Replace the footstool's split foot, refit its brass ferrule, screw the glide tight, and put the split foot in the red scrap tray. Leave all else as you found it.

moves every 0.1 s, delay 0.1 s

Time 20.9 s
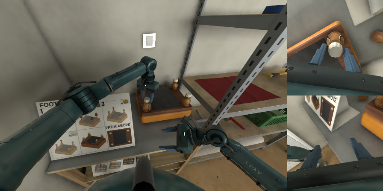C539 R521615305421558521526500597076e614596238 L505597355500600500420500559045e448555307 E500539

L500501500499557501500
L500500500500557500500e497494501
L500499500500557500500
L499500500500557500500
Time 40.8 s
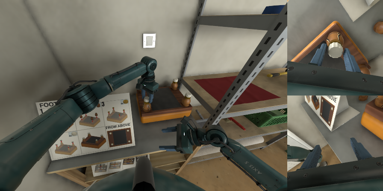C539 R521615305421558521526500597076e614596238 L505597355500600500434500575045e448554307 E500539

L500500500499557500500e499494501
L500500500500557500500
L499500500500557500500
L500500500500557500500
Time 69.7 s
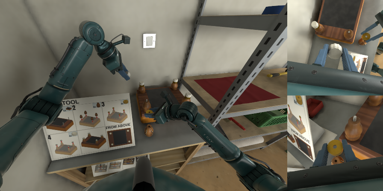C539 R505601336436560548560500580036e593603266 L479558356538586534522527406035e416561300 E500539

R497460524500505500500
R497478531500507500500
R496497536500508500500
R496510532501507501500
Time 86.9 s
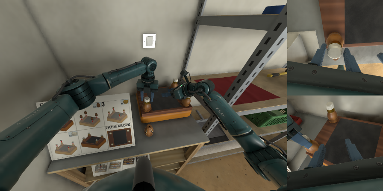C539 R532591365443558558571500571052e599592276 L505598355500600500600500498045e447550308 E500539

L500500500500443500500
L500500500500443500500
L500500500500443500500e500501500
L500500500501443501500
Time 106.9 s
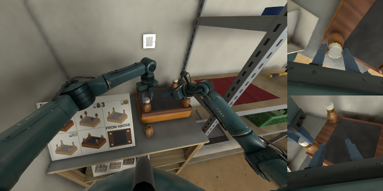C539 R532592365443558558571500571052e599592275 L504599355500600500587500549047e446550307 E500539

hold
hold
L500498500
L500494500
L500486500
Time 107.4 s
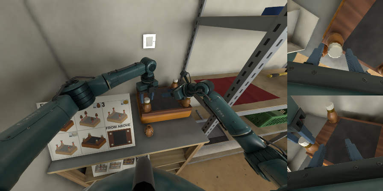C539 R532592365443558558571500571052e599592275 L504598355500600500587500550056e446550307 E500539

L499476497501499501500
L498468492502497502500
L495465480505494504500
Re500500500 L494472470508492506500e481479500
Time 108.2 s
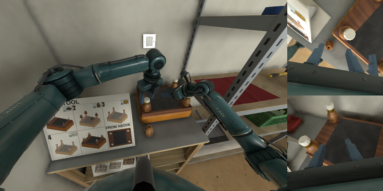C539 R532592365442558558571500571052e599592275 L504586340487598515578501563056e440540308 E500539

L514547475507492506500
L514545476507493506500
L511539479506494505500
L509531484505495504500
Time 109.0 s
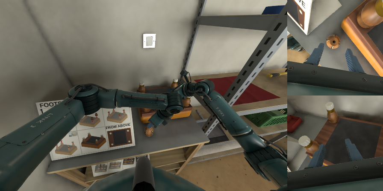C539 R532591365443558558571500570052e599592276 L512612325472593526567500575056e452554307 E500539

hold
L498504501500500500496
L497509503
L495516505
L493520506500501500500
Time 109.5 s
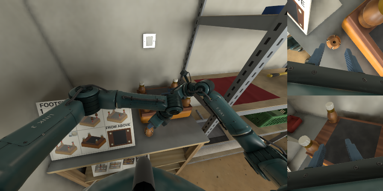C539 R532591365443558558571500571052e599592276 L512614326472593525567500575052e452555306 E500539

L492523506
L493522506
L495517505
L497511503
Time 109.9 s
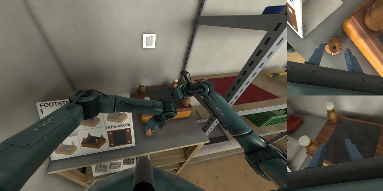C539 R532591365443558558571500570052e599592276 L509623328472593526567500574052e450559306 E500539

L499506502
hold
hold
L500499499500500500464
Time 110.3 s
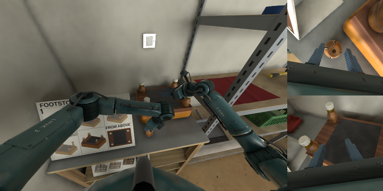C539 R532591365443558558571500571052e599592276 L508627329472593526567500574052e450561305 E500539

hold
hold
hold
hold
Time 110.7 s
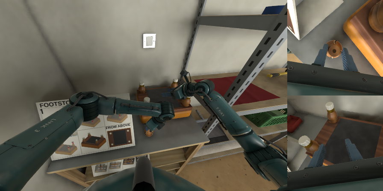C539 R532591365443558558571500571052e599592276 L508626329472593526567500574031e450561305 E500539

hold
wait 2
R500498500e500496499 L500498500e501495500
R500491500e500490499 L500492500e501489500
R500483500e500483499 L500483501e501482500
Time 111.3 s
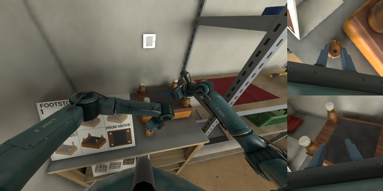C539 R532592365442558558571500571052e599592275 L508627329472593526567500574030e450561305 E500539

R500477499e500478500 L500477500e500478500
R500473500e500476501 L500472500e500475501
R500474500e500476502 L500473500e500476501
R500477500e500478501 L500476500e500477500
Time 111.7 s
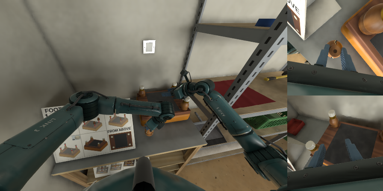C539 R532590365443558558571500570052e599593276 L508626329472593526567500574030e450561306 E500539

R500483500e500480499 L500483500e501480500
R500490500e500486497 L500490500e501486499
hold
hold
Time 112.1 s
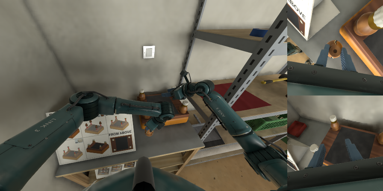C539 R532592365443558558571500570052e599592276 L508627329472593526567500574030e450561306 E500539

hold
hold
L500498500
L499494500500498500500
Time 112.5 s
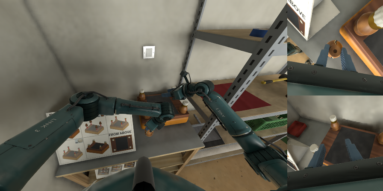C539 R532592365443558558571500570052e599592275 L508627329472593526567500574030e450560305 E500539

L498488500500496500500
L498477501500492500500
L498465502500488500500
L496454502500484501500e501474504
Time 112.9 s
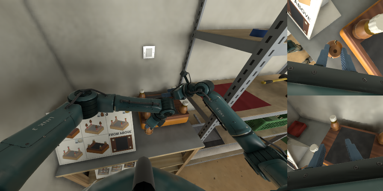C539 R532592365443558558571500571052e599592275 L507620330470593523561500579030e450558306 E500539

L495448503500482501500e504457505
L494446506500481500500e503447503
L492448510499482500500e503446499
L489451515500483500500e503448496
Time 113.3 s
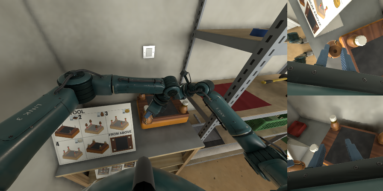C539 R532592365442558558571500570052e599593275 L505599331465593514538500592030e450543307 E500539

L487456520500485500500e502459494
L485456527500486500500e501469494
L483461530500488500500e505475494
L479467532501489501500e504481494
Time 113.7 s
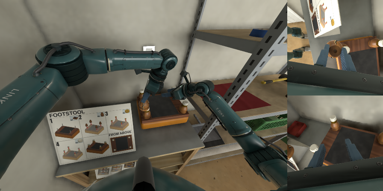C539 R532592365442558558571500571052e599592275 L499580341463593506517501599030e451525306 E500539

L476473531501490501500
L472483528500491500500
L467493524500492500500
L462504519500493500500
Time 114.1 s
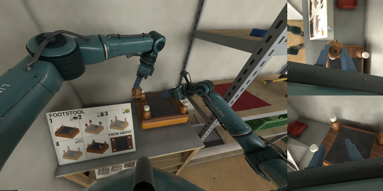C539 R532592365442558558571500571052e599592275 L488570353462593500503501600030e452519304 E500539

L458512514501493500500
L454521511501493500500e467506503
L453526508500494500500e466509502
L453528507500495500500e467511501
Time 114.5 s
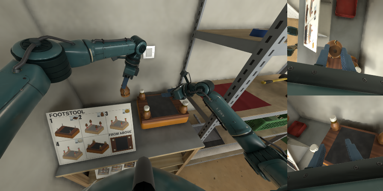C539 R532592365442558558571500571052e599592275 L469576359462593497492500600030e441522305 E500539

L453529506500495500500e468512499
L453530506500496500500e470513498
L455531505500497500500e472514497
L456533505e474515496
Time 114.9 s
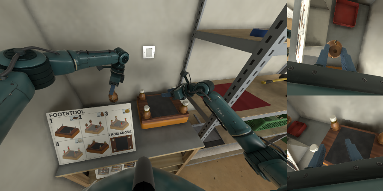C539 R532592365442558558571500571052e599592275 L450589361463593495486500599030e427527305 E500539

L456534504500499500500
L456534504
L457535504
L457535504
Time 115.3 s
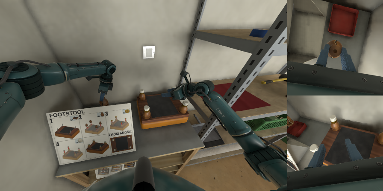C539 R532592365443558558571500571052e599592275 L431603363463593494484500599030e416534303 E500539

L457535504500499501500
L457535504
L459534503
L463530503
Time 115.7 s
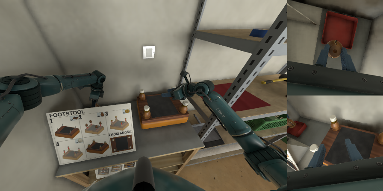C539 R532592365443558558571500570052e599592275 L412619364462592493483501599030e411543301 E500539

L469525503
L478517502
L487510501
L494504501
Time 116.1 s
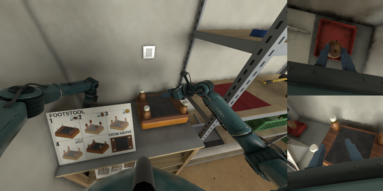C539 R532592365443558558571500570052e599592275 L401628365462592493483500599030e409551299 E500539

hold
hold
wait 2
L501503500
L501509499
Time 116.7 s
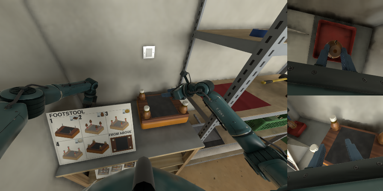C539 R532592365443558558571500571052e599592275 L400629365462592494483500599030e409552299 E500539

L500517498
L500523498
L500523498
L501520499
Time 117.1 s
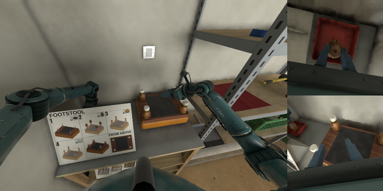C539 R532592365443558558571500571052e599592275 L400635365462592493483500599030e411556299 E500539

L501515499
L500510500
L500508500
L500506500500500499500
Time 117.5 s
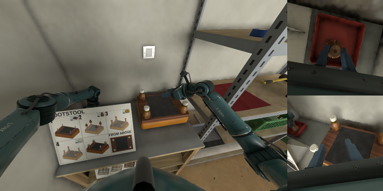C539 R532592365443558558571500570052e599592275 L400642364462592493483500599030e414560300 E500539

hold
L500501500500500500500
hold
hold
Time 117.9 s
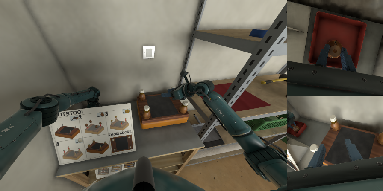C539 R532592365443558558571500571052e599592275 L400644364462592494483500599030e415562300 E500539

R500500500 L500501499500500500530
hold
L499501500
hold
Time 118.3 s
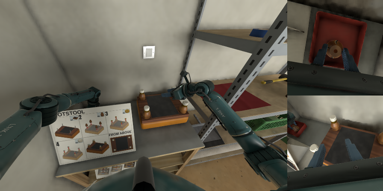C539 R532592365443558558571500571052e599592275 L400644364462592494483500599043e414561300 E500539

hold
hold
L500499500
L502496500
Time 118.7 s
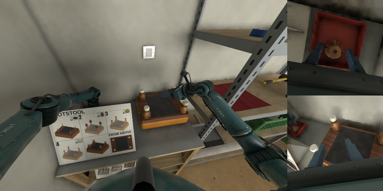C539 R532592365443558558571500571052e599592275 L400644364462592494483500599060e415562300 E500539

L504491501e498490501
L507482501
L511473502
L515464502
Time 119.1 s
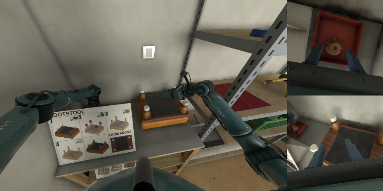C539 R532592365443558558571500571052e599592275 L402639365462592494483500599060e413558300 E500539

L517458501
L518454501
L519454501e499471502
L519453501
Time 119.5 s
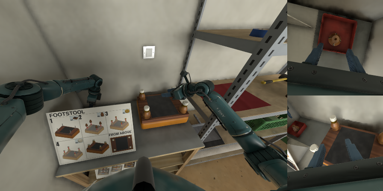C539 R532592365442558558571500571052e599592275 L410621365462592494484500599060e410548300 E500539

L519455501
L516462501
L513469500
L508479500
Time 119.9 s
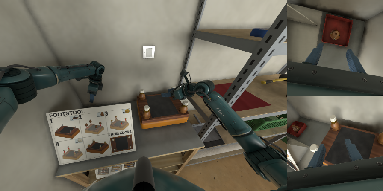C539 R532592365442558558571500571052e599592275 L417602366462592494484500599060e410537300 E500539

L505487500
L502494500
hold
hold
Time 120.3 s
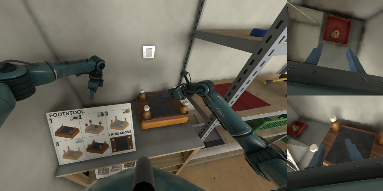C539 R532592365443558558571500571052e599592275 L419597366462592494484500599060e411534300 E500539

hold
hold
hold
hold
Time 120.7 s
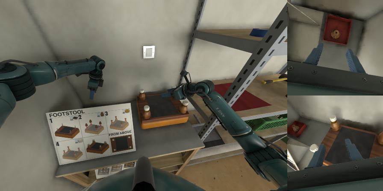C539 R532592365443558558571500571052e599592275 L419597366462592494484500599060e411534300 E500539

hold
hold
hold
hold
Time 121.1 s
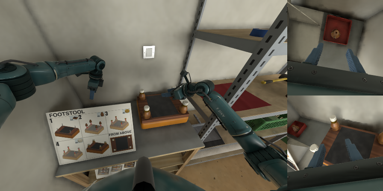C539 R532592365443558558571500571052e599592275 L419597366462592494484500599060e411534300 E500539

done
